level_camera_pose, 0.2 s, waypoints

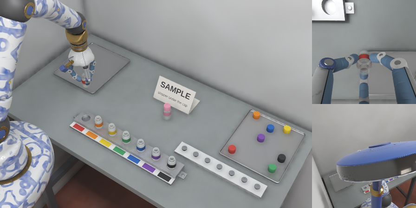R -269 1038 1129, 1 100 1, -44 0 90, 24, tips 0 -20 146, 18 10 146, -17 10 146. Base. Camera 1134, 0 72 69, 100 0 0
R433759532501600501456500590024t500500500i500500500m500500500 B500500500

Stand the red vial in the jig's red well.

R433761518500600500456500590009t500511495i485491492m515491492
